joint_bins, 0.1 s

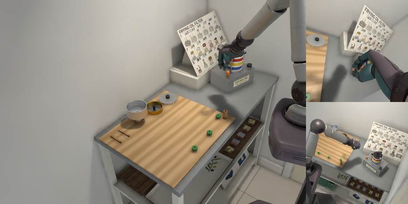R joints 46 26 0 114 -4 0 5, 419 -355 1101, 4 -4 -100, 68 -73 6, 6, tips 15 34 124, 24 55 125, 6 56 125, -10 42 56, -22 42 51. Torso joints 837. Base. Camera 198 854 1769, 39 -71 -59, -90 -42 -8

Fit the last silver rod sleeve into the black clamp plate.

156 136 153 115 123 139 114 0 128 128 128 128 128 128 128 128 128 128 128 128 128 128 128 128 128 128 128
